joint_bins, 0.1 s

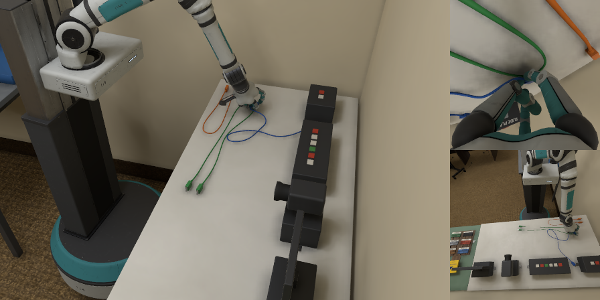R joints -28 57 99 -93 -23 51, 554 374 20, 13 51 -85, 22 82 53, 49, tips 0 28 100, 8 -2 146, 20 28 147, -20 28 147, -9 -2 146. Torso joints 757. Base. Camera 978 -991 1012, -28 70 -66, 93 37 0

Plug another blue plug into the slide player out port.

128 123 132 130 128 128 79 128 128 128 128 128 128 128 128 128 128 128 128 128 128 128 128 128 128 128
